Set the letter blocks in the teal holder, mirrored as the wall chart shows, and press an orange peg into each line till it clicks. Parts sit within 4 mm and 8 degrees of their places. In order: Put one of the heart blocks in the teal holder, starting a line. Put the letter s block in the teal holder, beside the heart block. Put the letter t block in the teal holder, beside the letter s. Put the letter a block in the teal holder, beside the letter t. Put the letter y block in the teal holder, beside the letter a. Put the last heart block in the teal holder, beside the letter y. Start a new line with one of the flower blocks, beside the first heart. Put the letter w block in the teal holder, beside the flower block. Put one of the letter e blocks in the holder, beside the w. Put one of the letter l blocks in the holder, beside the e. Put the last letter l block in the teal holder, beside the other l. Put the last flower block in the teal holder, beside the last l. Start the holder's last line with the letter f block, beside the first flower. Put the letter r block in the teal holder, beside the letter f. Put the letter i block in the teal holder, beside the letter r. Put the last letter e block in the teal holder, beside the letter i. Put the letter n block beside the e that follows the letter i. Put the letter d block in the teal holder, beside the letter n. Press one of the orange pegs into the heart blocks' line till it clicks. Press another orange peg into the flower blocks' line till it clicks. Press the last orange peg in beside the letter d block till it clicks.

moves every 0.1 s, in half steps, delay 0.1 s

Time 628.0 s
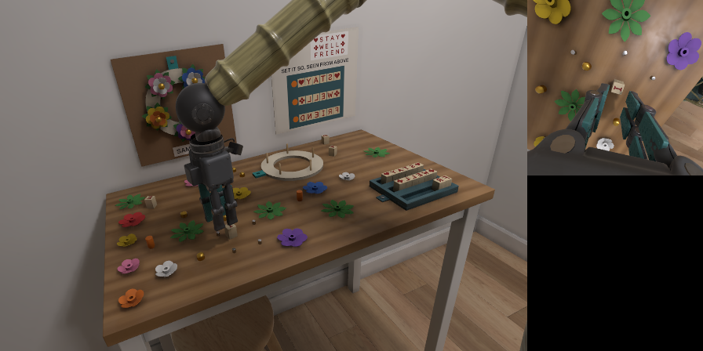C528 R467597395500600500555500416031e570480414

R500512500
R503524500500502500500
R503530500
R500528500
R500522500
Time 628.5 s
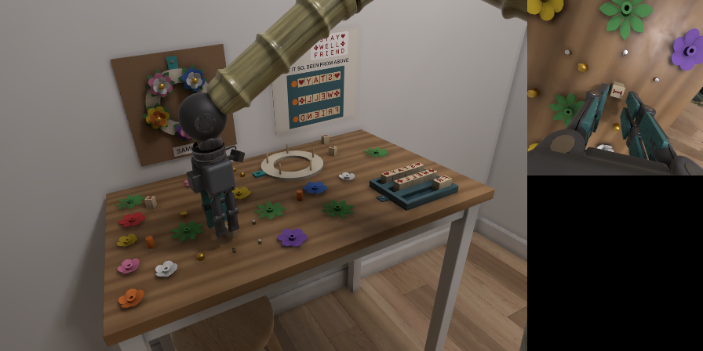C528 R468603395500600500554500416031e568483414

R500514500
hold
hold
hold
R500500500501500502480
hold
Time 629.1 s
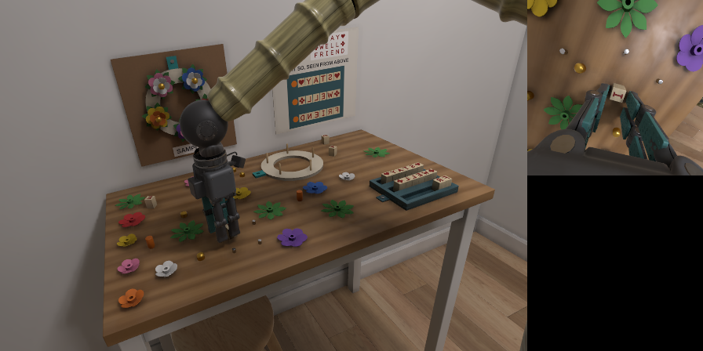C528 R468605395500600500554500416031e568483414

R500498500500500500500
hold
R500488500
R499468498e511490501
R511448501e528474502
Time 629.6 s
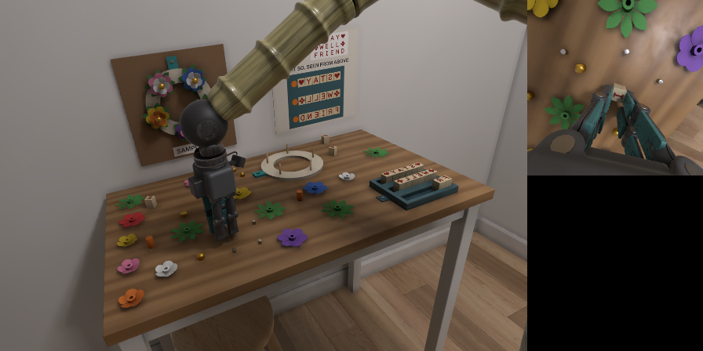C528 R468603395500600500554500416019e569482414

R535436507e548460507
R567444514500502500500e571454513
R599466519e590456521
R619488523499504498500e601464525
R627496527499506498500e607468525
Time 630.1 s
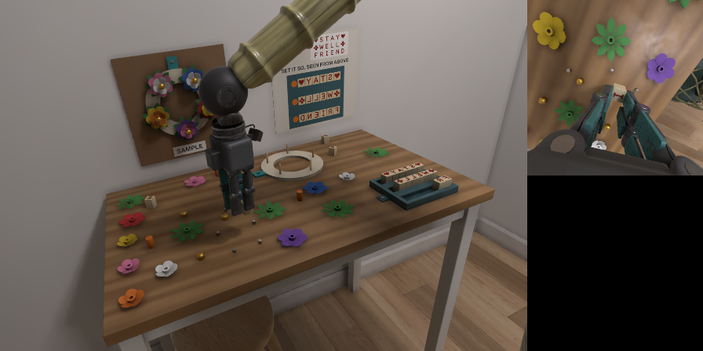C528 R484590398499600501553501415019e589471418

R628500525499506498500e607474522
R627500524e609476518
R624500524500504497500e608480514
R627500527500506497500e613484510
R628500525500508497500e617488506
